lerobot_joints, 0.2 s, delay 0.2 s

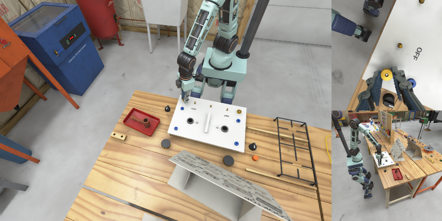R joints 29 13 1 130 -1 37 -156, 338 -164 948, -1 0 -100, 77 64 -1, 24. Torso joints 371. Base. Camera 940 -48 1717, -52 -22 -82, -29 95 -6
{"j1.pos": 29.1, "j2.pos": 13.3, "j3.pos": 1.4, "j4.pos": 130.1, "j5.pos": -0.9, "j6.pos": 37.1, "j7.pos": -156.4, "grip.pos": 17, "t1.pos": 370.6, "forward.pos": 0.0, "left.pos": 0.0, "turn_left.pos": 0.0}

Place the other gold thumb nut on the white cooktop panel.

{"j1.pos": 29.1, "j2.pos": 13.1, "j3.pos": 1.5, "j4.pos": 130.8, "j5.pos": -0.9, "j6.pos": 36.6, "j7.pos": -156.3, "grip.pos": 15, "t1.pos": 370.4, "forward.pos": 0.0, "left.pos": -0.2, "turn_left.pos": 0.0}
